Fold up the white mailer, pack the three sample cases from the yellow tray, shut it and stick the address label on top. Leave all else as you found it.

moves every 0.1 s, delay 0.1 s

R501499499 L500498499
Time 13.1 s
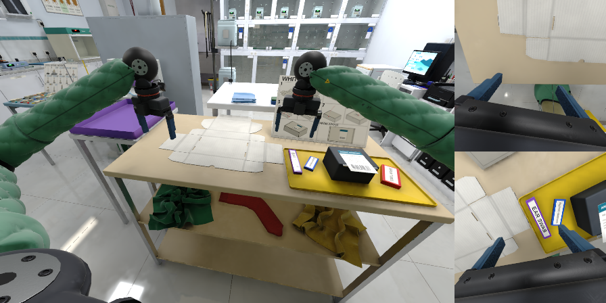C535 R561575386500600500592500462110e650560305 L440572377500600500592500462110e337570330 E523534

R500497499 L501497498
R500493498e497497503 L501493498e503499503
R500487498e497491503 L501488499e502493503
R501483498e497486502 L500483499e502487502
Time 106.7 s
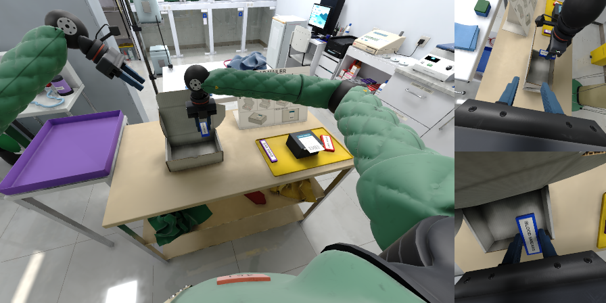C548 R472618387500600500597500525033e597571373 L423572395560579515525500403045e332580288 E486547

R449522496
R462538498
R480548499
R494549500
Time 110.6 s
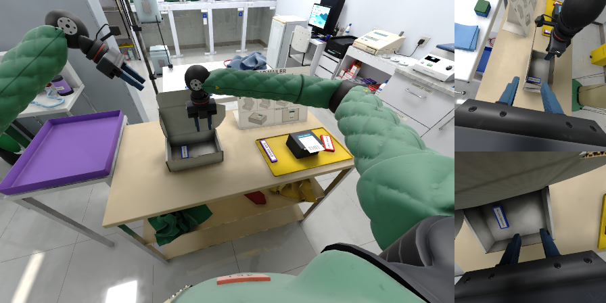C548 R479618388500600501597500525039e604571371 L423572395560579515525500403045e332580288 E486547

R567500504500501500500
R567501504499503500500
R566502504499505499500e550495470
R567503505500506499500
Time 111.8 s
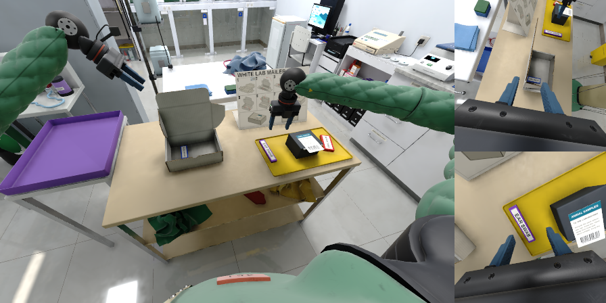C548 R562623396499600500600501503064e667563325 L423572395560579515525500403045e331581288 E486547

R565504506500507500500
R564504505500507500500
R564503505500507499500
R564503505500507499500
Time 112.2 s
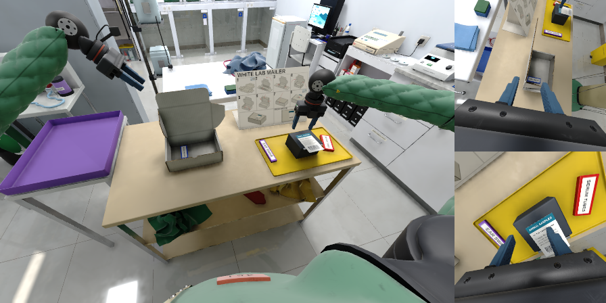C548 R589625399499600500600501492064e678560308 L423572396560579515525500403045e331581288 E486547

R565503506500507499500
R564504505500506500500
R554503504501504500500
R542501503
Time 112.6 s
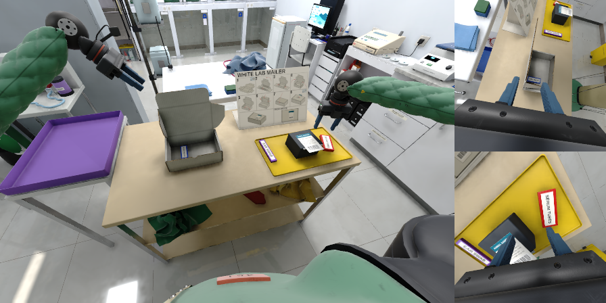C548 R617628402499600499599500483064e684556296 L423572396560579515525500403045e330581288 E486547

R522500501500500499500
hold
R499498499
hold
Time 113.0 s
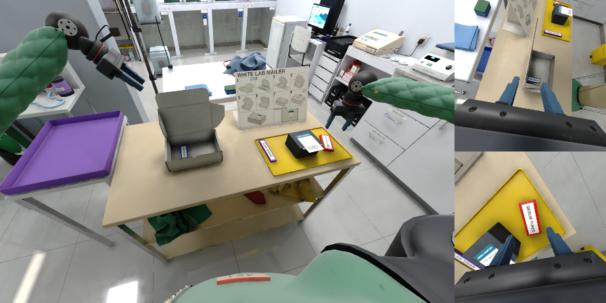C548 R628629403500600500598500482064e685555291 L422572396560579515525500403045e330581288 E486547

hold
hold
R498498499
hold
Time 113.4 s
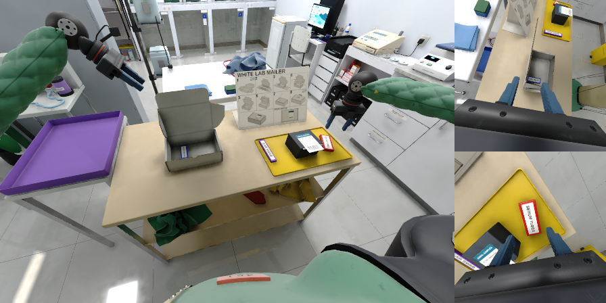C548 R628628403500600500598500482064e686555291 L422572396560579515525500403045e330581288 E486547

R498498499
hold
hold
hold
R502520499
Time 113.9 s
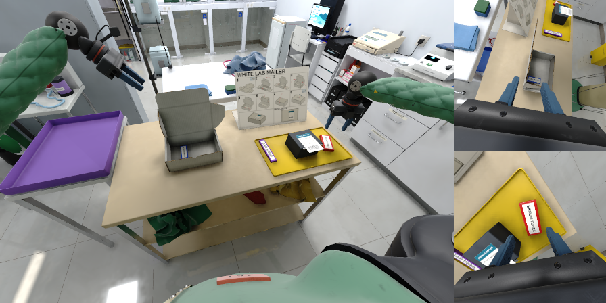C548 R628628403500600500598500482064e686555291 L422573396560579515525500403045e330581288 E486547

R503541500
R502546500
R501538500
R500527499
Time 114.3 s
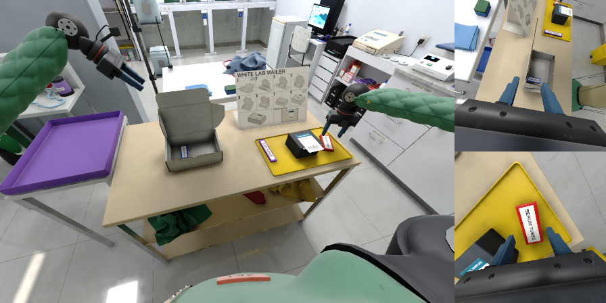C548 R629642404500600499598500482064e685557294 L422572396560579515525500403045e330581288 E486547

R499519498
R499512498
R499507499
R499504499
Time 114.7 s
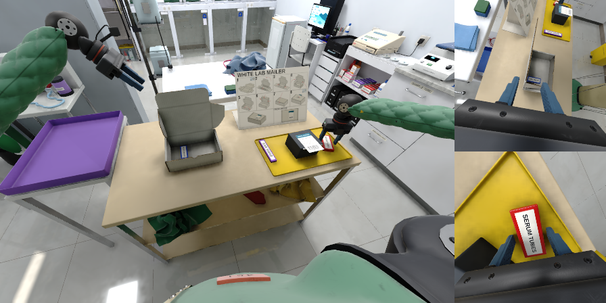C548 R629652404500600500598500482064e684559295 L422572396560579515525500403045e330581288 E486547

R500501499e497500509
R500500499
hold
hold
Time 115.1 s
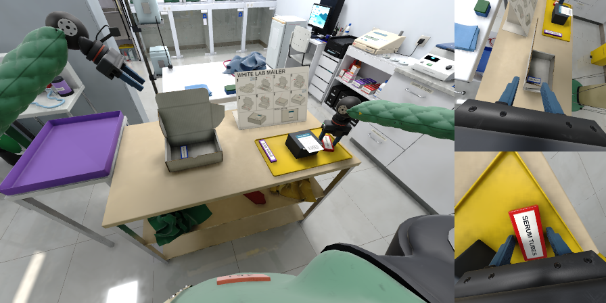C548 R629654404500600500598500482064e684559296 L422573396560579515525500403045e330581288 E486547

R500497499501500500475
hold
hold
hold
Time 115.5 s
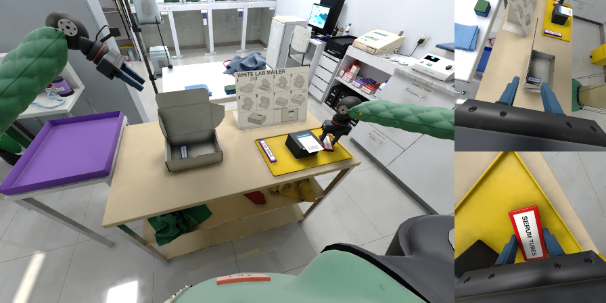C548 R629654404500600500598500482049e684559296 L422573396560579515525500403045e330581288 E486547

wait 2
R499486498
R499471498
R499451499
R497437499499502500500
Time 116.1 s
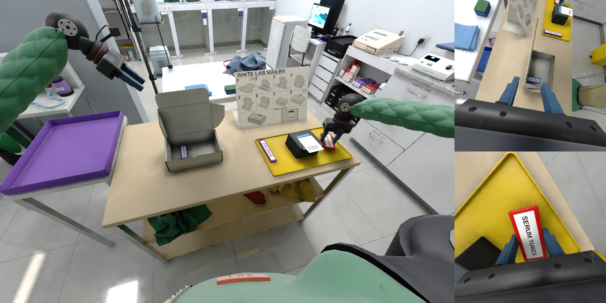C548 R629649403500600501598500482049e684558294 L422573396560579515525500403045e330581288 E486547

R490433498500508500500
R479438497500515500500
R460457495500518501500
R442476494500518501500
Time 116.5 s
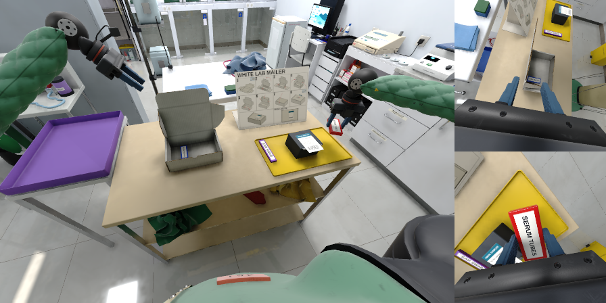C548 R625623403500600501596500470049e685554292 L422573396560579515525500403045e330581288 E486547

R432490493500518501500
R430496493501519501500
R431499492501519501500e480509541
R433499491501518501500e478507542
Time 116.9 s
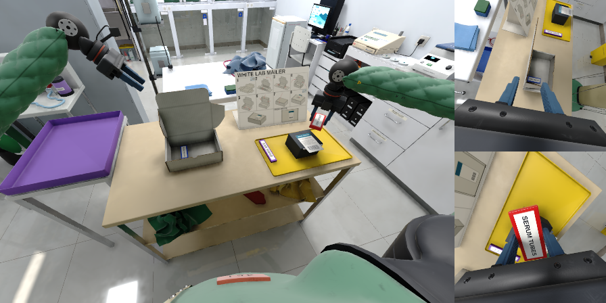C548 R598617401499600502584502446049e681557303 L422573396560579515525499403045e330581288 E486547

R431498491501518501500e474510545
R430499491500519501500
R433500492500518501500
R431500493501519501500
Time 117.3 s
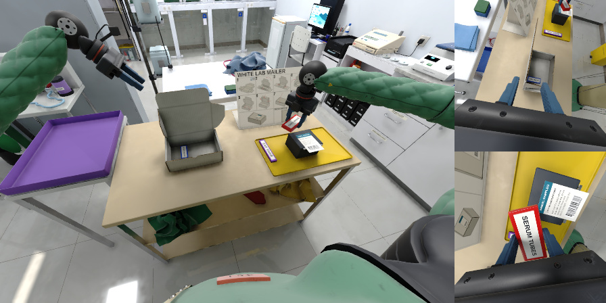C548 R570617397499600503566503425049e672561319 L423572396560579515525500403045e331581288 E486547

R432499493501518501500e460513548
R431498492501518501500e455512549
R432498491501518501500e453511547
R432499492501518501500e449512546
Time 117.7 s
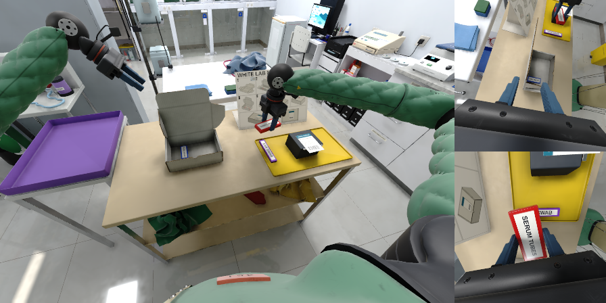C548 R541618394499600504544504410049e656566338 L423573395560579515525500403045e331581288 E486547

R432499493500513501500e446512544
R432499493500508501500e441512542
R432499494e439511539
R433499496e437509536
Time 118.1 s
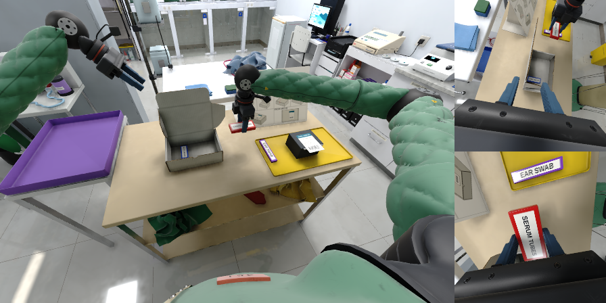C548 R513618392499600504525505403049e635570355 L423573395560579515525500403045e331581288 E486547

R433499498
R434502500
R441517500
R452534500
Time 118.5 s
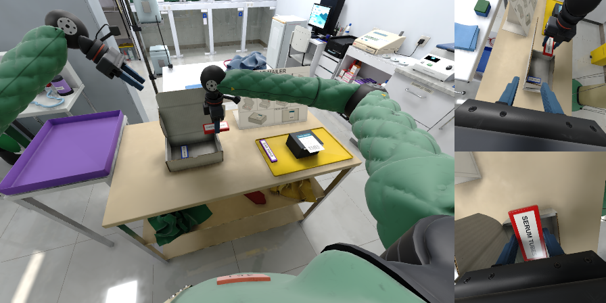C548 R484619391499600504525505403049e609572369 L423572395560579515525500403045e331580288 E486547

R473546501
R490551500
R501546501
R503540500
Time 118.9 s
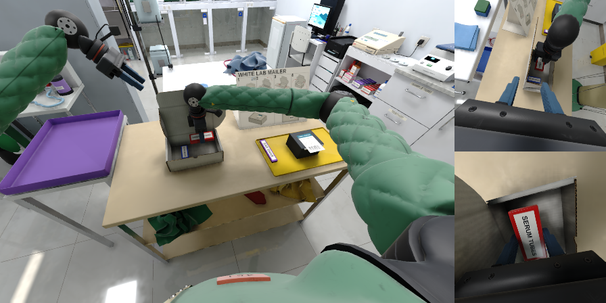C548 R471636391499600504525505403049e597582371 L424572395560579515525500403045e332580288 E486547

R502529500
R501521500
R501513500
R501509500
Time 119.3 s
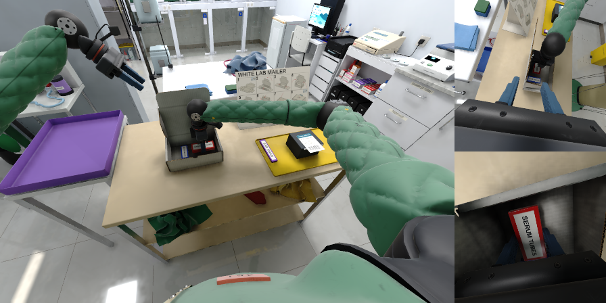C548 R470650391498600505525505403049e596588370 L423572395560579515525500403045e331580288 E486547

R501505499
R502502499500500500514
R501499499500500500506
R501499500
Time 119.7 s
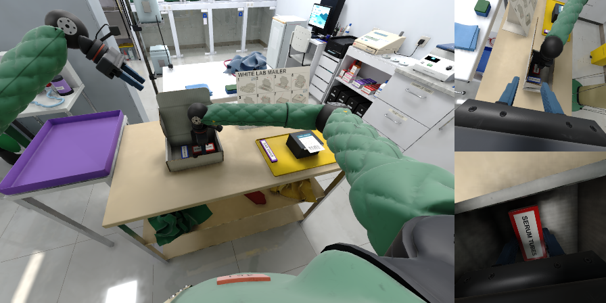C548 R471654391499600505525505403054e596590369 L423572395560579515525500403045e332580288 E486547

hold
hold
hold
R501498499
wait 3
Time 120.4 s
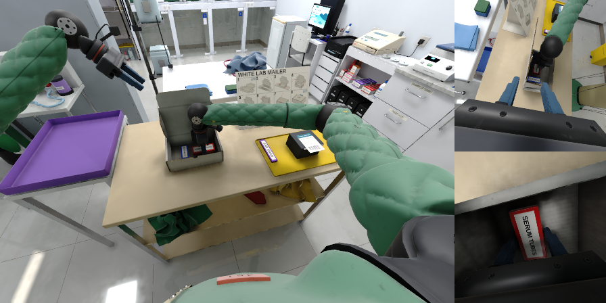C548 R470654392499600505525505403055e596590369 L423572395560579515525500403045e332580288 E486547

hold
hold
R502499499
R503499500
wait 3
R501485498
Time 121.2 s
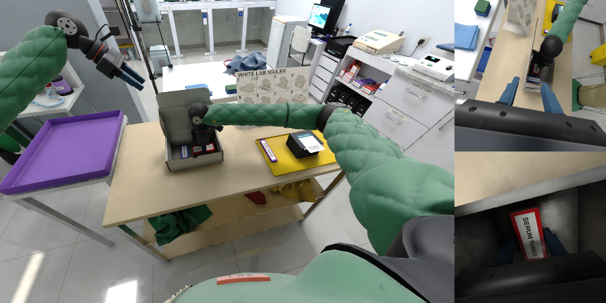C548 R471654392499600505525505403055e596590369 L423572395560579515525500403045e332580288 E486547

R501469498
R501450498e497477507
R504438497
R513436497
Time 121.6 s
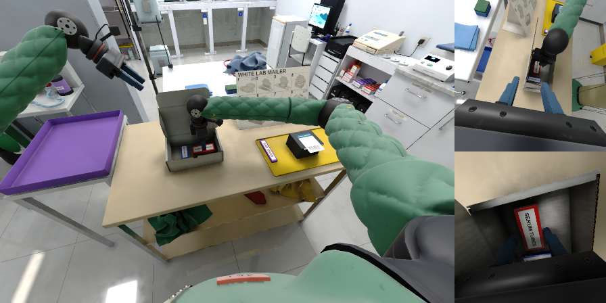C548 R471642391499600505525505403055e597584370 L423572395560579515525500403045e332580287 E486547

R527441496500500500484
R546461497
R560481498
R569494499
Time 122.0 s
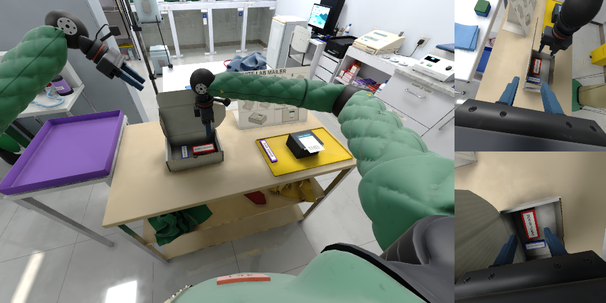C548 R482620390498600505525506403047e608573370 L423572395560579515525500403045e332580288 E486547

R567500498
R561504498
R550505498500498499500e540497475
R540505499500491499500e529496480
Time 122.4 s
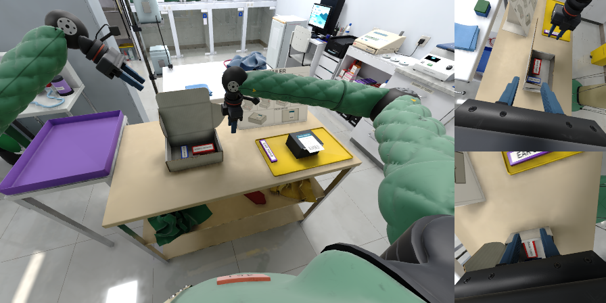C548 R508619390498600505525506403039e631571357 L423572395560579515525500403045e331581288 E486547

R528504499499482499500e520496486
R522504499499474499500e514500489
R520503499499469499500e511499491
R520503498500467499500
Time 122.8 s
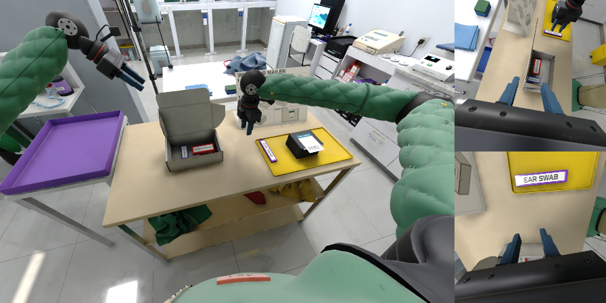C548 R522622390498600504547505412039e643569349 L423573395560579515525500403045e331581288 E486547

R520502499500467499500
R520503498499467498500
R519503498499467498500
R519503499500467499500
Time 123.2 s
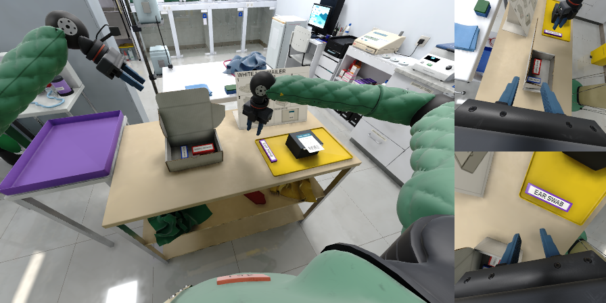C548 R530623390498600502583503444039e650568344 L423572395560579515525500403045e331581288 E486547

R519503499500467499500
R520504498499467499500
R520503498499467499500e507495493
R520503499500468499500
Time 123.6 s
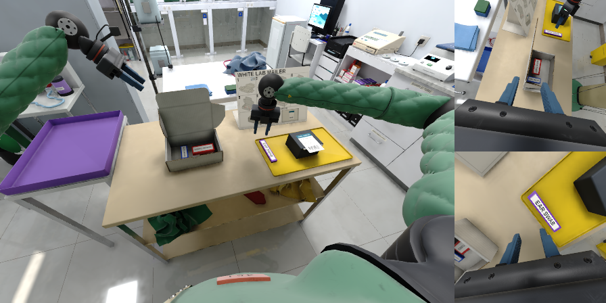C548 R539625390499600501599501489039e655567339 L423572395560579515525500403045e331581288 E486547

R520502499500472499500
R521504498499483499500
R520503498500494499500
R512501499
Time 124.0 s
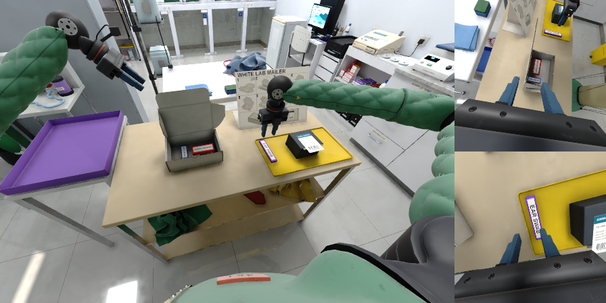C548 R548627390500600500596500527039e661565333 L423572395560579515525500403045e331581288 E486547

R504499499
R499499499500500500500
hold
R499502499
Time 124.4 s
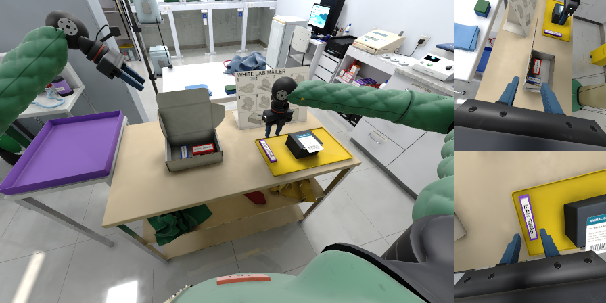C548 R551628390500600500596500528039e662565331 L423572396560579515525500403045e331581288 E486547

R499520499
R499539499
R499545499
R499537499
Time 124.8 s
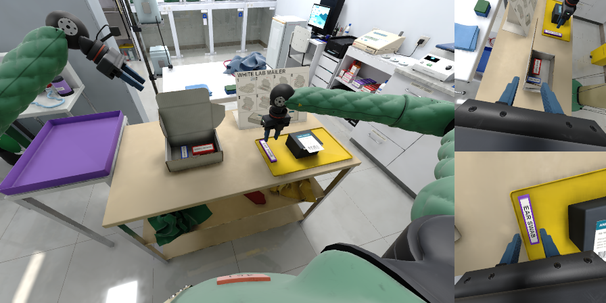C548 R551637390500600500596500528039e662568331 L423572396560579515525500403045e331581288 E486547

R499525499
R499514498
R499507499
R499506499
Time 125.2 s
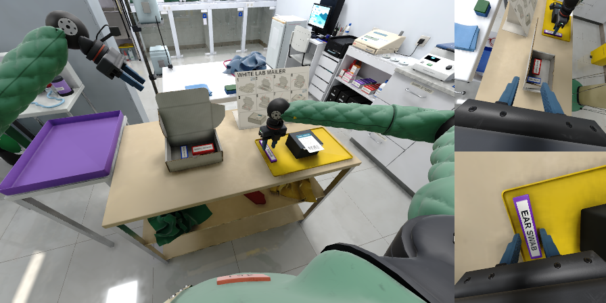C548 R551649390500600500596500528039e661572331 L423573395560579515525500403045e331581288 E486547

R499505499
R500504499
R500504499e494502506
R500504499e494502506
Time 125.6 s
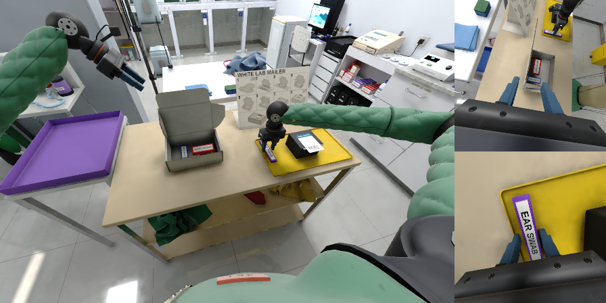C548 R550652390500600500596500528039e660574332 L423573396560579515525500403045e331581288 E486547

Re495502505
hold
hold
R499499499500500500482
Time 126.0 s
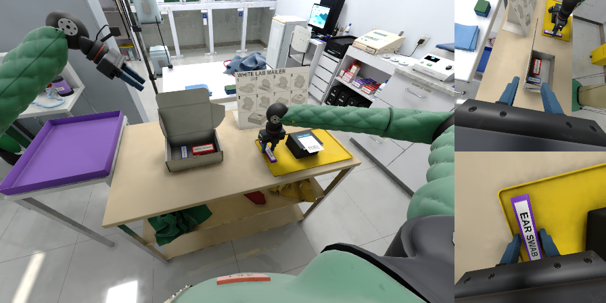C548 R551654390500600500596500528039e660573332 L423573395560579515525500403045e331581288 E486547

hold
hold
hold
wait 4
R498498498
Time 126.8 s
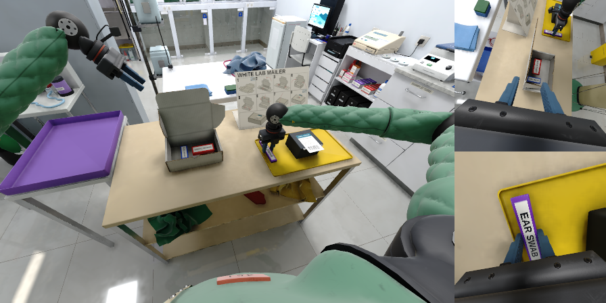C548 R550654390500600500596500528029e660573332 L423573395560579515525500403045e331581288 E486547

hold
R499498499
hold
hold
R499486499
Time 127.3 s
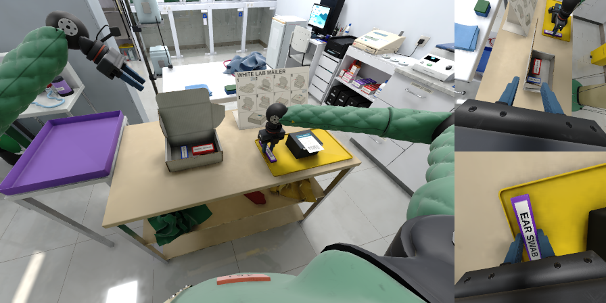C548 R550654390500600500596500528029e660573332 L423573395560579515525500403045e331581288 E486547

R499472499
R500458499
R500450498500502500500
R499452498500511499500
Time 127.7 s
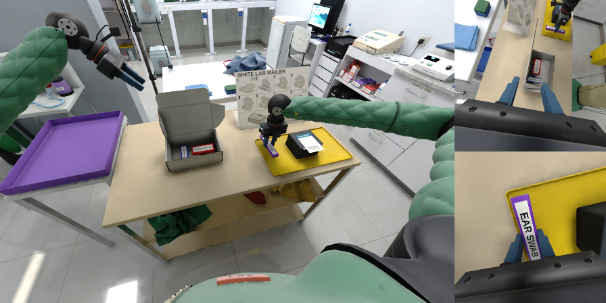C548 R550641390500600500596500528029e661570331 L423573395560579515525500403045e331581288 E486547

R499462499499520499500
R495467499499527498500e491491512
R491470499499531498500
R484472499499533498500
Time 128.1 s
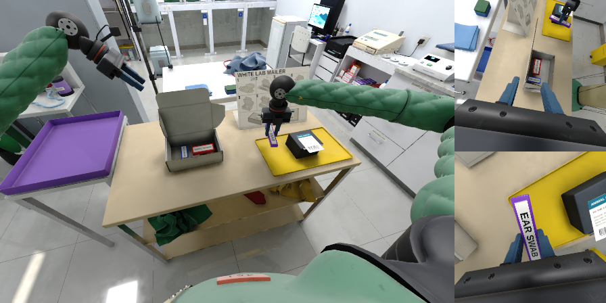C548 R549625390502600499600498497029e661565332 L423572396560579515525500403045e331581288 E486547

R478478498499533499500
R473485497499532498500
R470490497499533498500
R468495498499533498500e473504526
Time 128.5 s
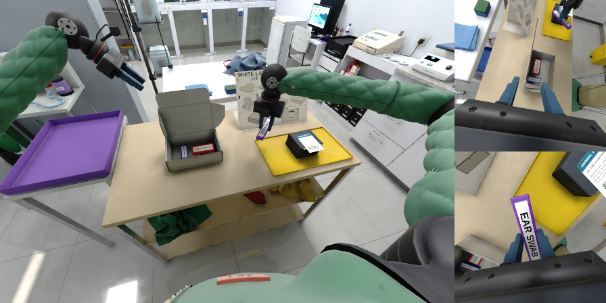C548 R540618390503600496587495450029e655564339 L423572396560579515525500403045e331581288 E486547

R469498499499533499500e473504524
R469499498499533499500
R469500497499532499500
R468499497500530498500
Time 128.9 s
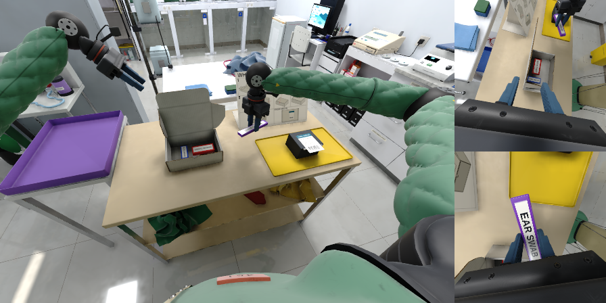C548 R527618389503600493553493416029e645566348 L423573395560579515525500403045e331581288 E486547

R466499497500526499500
R457499495500516500500
R449500492500506500500e453506529
R441499489e446505531
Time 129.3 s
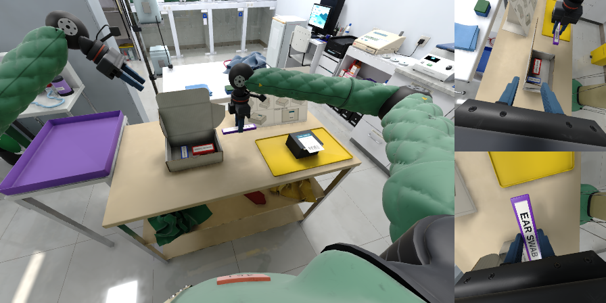C548 R510618388502600492525492404029e633569357 L423573395560579515525500403045e331581288 E486547

R437499487e441505530
R436500484
R437503483
R444517483
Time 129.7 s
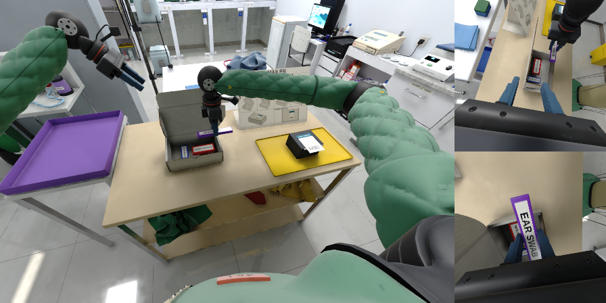C548 R484618382502600492525491403029e611570369 L423573395560579515525500403045e332581288 E486547

R455534485
R475546489
R491550493
R501547496
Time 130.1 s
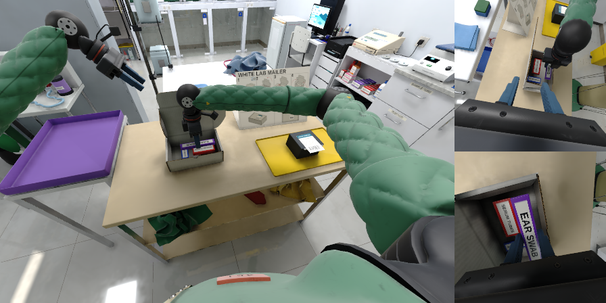C548 R468634377503600492525491403029e593578373 L423573395560579515525500403045e332581288 E486547

R503538497
R502529498
R501521498
R501513498
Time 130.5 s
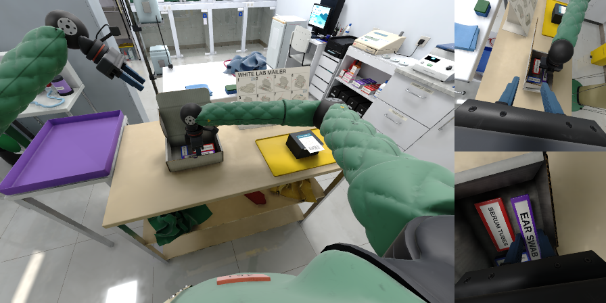C548 R468649376502600492525492403029e592587371 L423573395560579515525500403045e332581288 E486547

R502509498
R502505499
R501502499500500500514
R501500499500500500506
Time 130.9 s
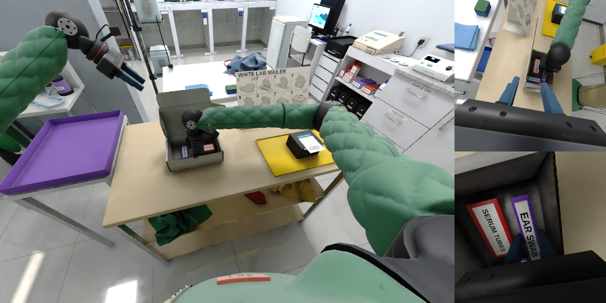C548 R468653376502600492525492403029e593589371 L423573395560579515525500403045e332581288 E486547

hold
hold
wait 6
R502499500
hold
